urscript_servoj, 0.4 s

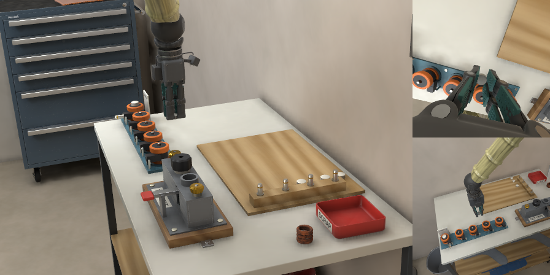R joints 115 3 34 96 -56 -39 65, 724 46 102, -1 0 -100, -4 -100 0, 18. Torso joints 810. Camera 311 -1546 686, 28 88 -38, 95 -32 -6
servoj([2.0110, 0.0453, 0.5985, 1.6691, -0.9765, -0.6886, 1.1372])
rq_move(214)
set_torso([0.810])

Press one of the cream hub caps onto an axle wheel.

servoj([2.0043, -0.0813, 0.6709, 1.6048, -0.9303, -0.7299, 1.2124])
rq_move(255)
